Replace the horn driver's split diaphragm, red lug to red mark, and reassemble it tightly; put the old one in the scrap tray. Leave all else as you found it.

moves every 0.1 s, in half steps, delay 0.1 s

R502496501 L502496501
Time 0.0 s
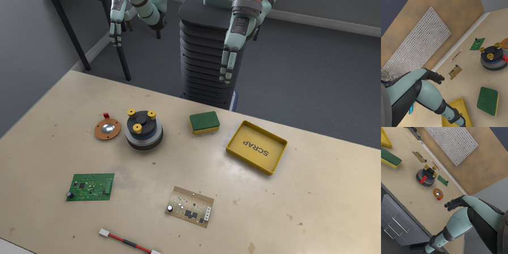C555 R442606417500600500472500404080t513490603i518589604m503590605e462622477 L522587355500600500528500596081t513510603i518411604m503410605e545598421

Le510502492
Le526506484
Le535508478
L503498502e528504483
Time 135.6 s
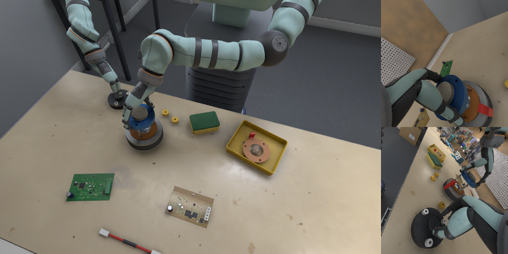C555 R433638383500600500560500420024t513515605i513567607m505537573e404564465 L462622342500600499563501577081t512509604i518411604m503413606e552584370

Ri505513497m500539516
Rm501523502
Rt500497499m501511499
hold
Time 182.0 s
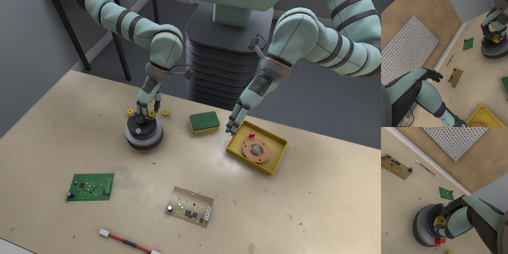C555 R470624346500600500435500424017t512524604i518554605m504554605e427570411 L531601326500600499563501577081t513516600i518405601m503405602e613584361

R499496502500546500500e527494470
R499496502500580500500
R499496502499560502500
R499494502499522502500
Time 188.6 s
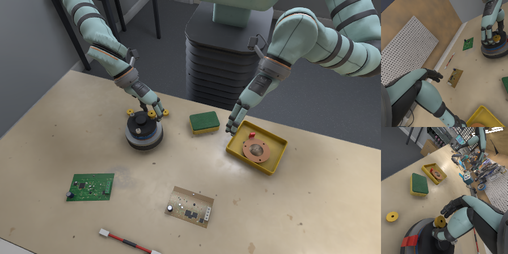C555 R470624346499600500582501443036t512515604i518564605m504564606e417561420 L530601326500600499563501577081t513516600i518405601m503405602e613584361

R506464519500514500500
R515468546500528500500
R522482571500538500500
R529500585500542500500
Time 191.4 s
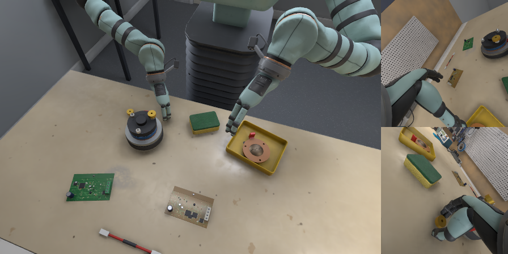C555 R477648367500600500523500403036t512515604i518563605m504564606e416581434 L531601326500600499563501577081t513516600i518405601m503405602e613584361

Rt501505499i500497499m500498499
Rt500501500i500498500m500498500
Rt500501499i500498499m500498499
Rt501508498i500493499m500494499
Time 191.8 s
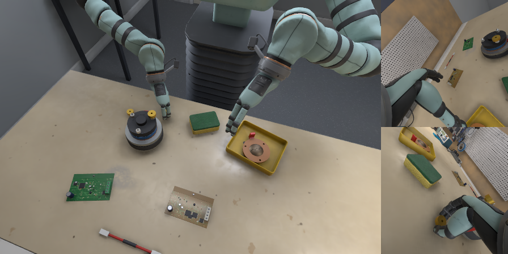C555 R477648367500600500523500403023t513522604i518558605m504558605e416581434 L531601326500600499563501577081t513516600i518405601m503405602e613584361

Rt501514496i500489497m500493498
Rt501516496i499489497
R502484501500498500500
R502466501500494500500t501512497i499493498
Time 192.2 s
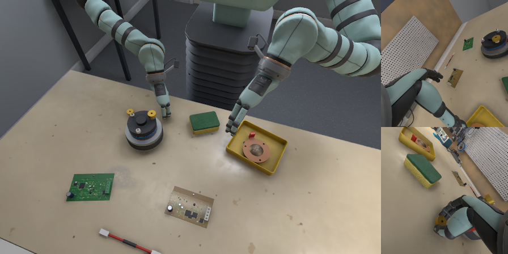C555 R477648367500600500523500403018t513523604i518554605m504555605e416581434 L530601326500600499563501577081t513516600i518405601m503405602e613584361

R500442500500478500500t501510498i500494499m500496499
R500420500500458500500
R500406500500444500500t501511497i500493498
R498402499500436500500t501512496i499492497m500495498
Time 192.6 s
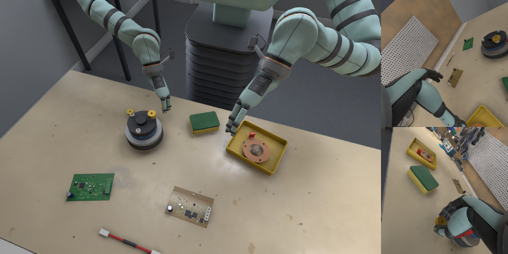C555 R477637367500600500539500408019t513523604i518555605m504555605e412570432 L530601326500600499563501577081t513516600i518405601m503405602e613584361

R490414483503432499500t501514496i499491497
R481432460503432499500t502515495
R472454438500434500500m500495498
R465476420498434499500
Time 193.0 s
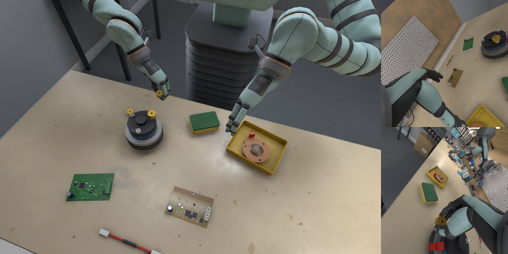C555 R474620363499600501578502438018t513524604i517554605m503555605e411549427 L531601326500600499563501577081t513516600i518405601m503405602e613584361

R460488413499434497500
R459494411499434497500
R463498419498438499500
R471504432499444502500e605536409
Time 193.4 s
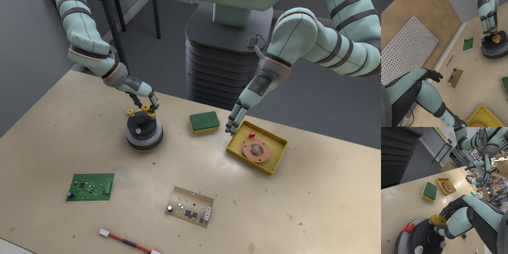C555 R465617344500600500599500483018t513524604i517554605m503555605e421557413 L530601326500600499563501577081t513516600i518405601m503405602e613584361

R482514459499460502500e593534430
R493522488499480502500t500514496e557526466
R499516502
Rt500511497i500492498
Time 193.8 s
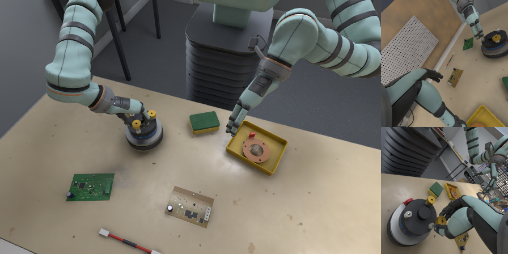C555 R461620334501600500599499514018t513524604i517554605m503555605e438563399 L531602326500600499563501577081t513516600i518405601m503405602e613584361

Rt501509498i500494499m500496499
R499498504501500503500
R501498503i500494498
hold
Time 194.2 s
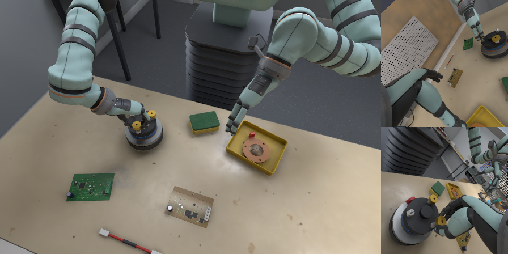C555 R461621334500600500599500514019t512523604i518554605m503555605e439564399 L531601326500600499563501577081t513516600i518405601m503405602e613584361

hold
hold
R501496506
R501498506
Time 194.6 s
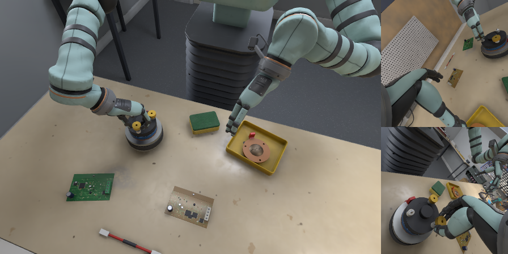C555 R461621334500600500599500514018t512523604i518554605m503555605e439564399 L531601326500600499563501577081t513516600i518405601m503405602e613584361

Re506512499
R499500504
R499502504
R501502503
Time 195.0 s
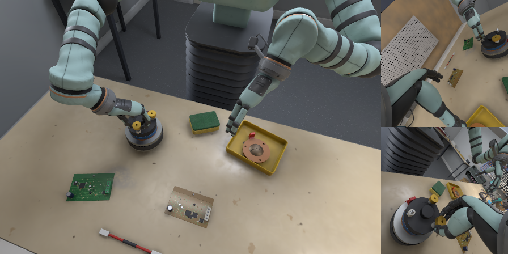C555 R461622334500600500599500514018t512523604i518554605m503555605e439565399 L531602326500600499563501577081t513516600i518405601m503405602e613584361

R502502504e514514497
R502502504
hold
hold
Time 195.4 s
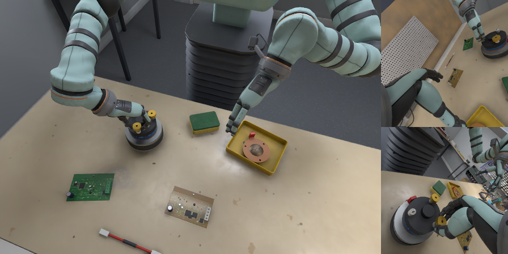C555 R461623334500600500599500514018t512523604i518554605m503555605e440567399 L531601326500600499563501577081t513516600i518405601m503405602e613584361

hold
hold
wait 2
R501496506
hold
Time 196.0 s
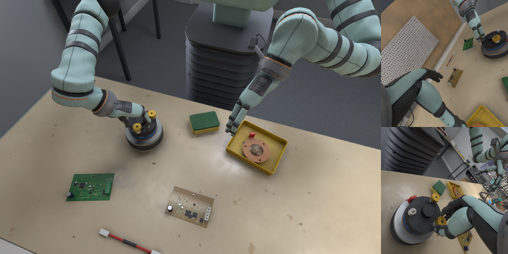C555 R461623334500600500599500514018t512523604i518554605m503555605e440568399 L531601326500600499563501577081t513516600i518405601m503405602e613584361

hold
R501496506500524500500t502514496i499493498m501495498
R502496504500550500500t503519494i499490497m501493497
R499496504500578500500t503521493i499489497m501492497
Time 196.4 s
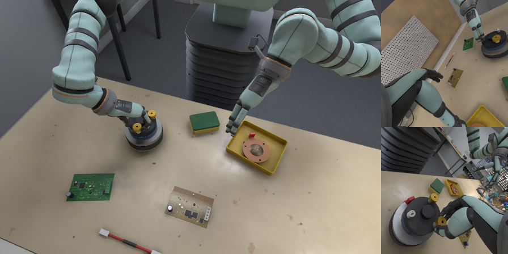C555 R461623334499600500600501501018t511523604i518553605m503554605e437568401 L531602326500600499563501577081t513516600i518405601m503405602e613584361

R499496504500600500500t504522493i499488497m500491497
R501496503497608501500t503521493i499488496
R501498503497610501500m500490496
R501498503498606499500t503519493i499487495
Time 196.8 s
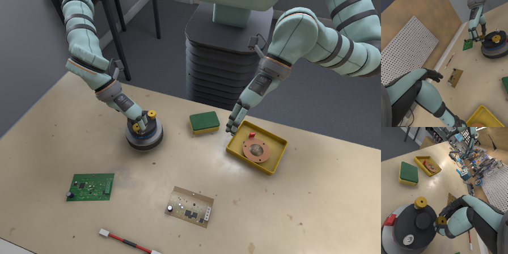C555 R461623334498600501575502434017t512525604i517554605m503555606e422568415 L531601326500600499563501577081t513516600i518405601m503405602e613584361

R501498503499602497500
R501498503498602499500e503516502
R501498503497608501500
R499496502497612501500
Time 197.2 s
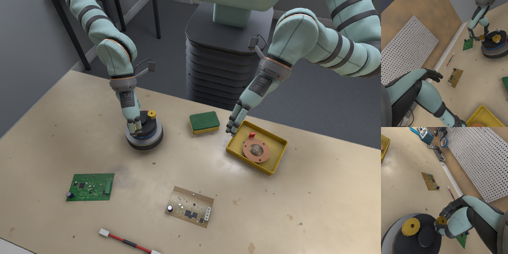C555 R462624334500600501507501400017t512526604i517555605m503555606e419564418 L531601326500600499563501577081t513516600i518405601m503405602e613584361

R499496502499612502500
R498496503499612502500
R498496503499612502500
R498496503501610503500e576506438
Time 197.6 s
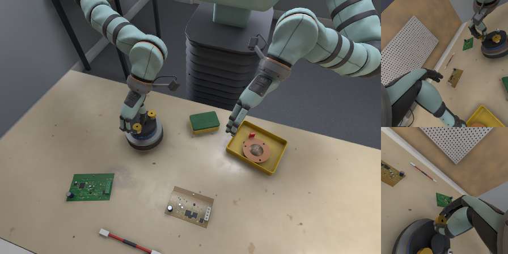C555 R461624333501600500430501428017t514525604i517555605m503555605e428570410 L531602326500600499563501577081t513516600i518405601m503405602e613584361

R499496504501608503500e579488437
R499496504501574503500
R499496504501530503500t499519493i500485495
hold
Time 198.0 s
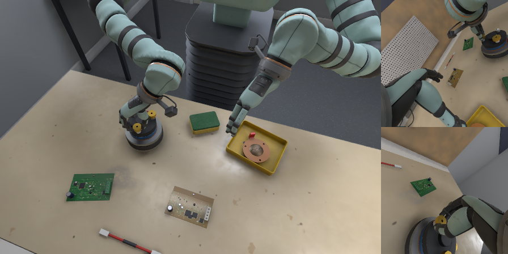C555 R461624333500600500401500483017t514525604i517555605m503554605e442569399 L531602326500600499563501577081t513516600i518405601m503405602e613584361

R499496504500500500500
R499496504
Rt499516494i499488496m501492497
R499496504500498500500t499507498i499495499m501497499
R499496504500492500500t500499500i500501500m500501500
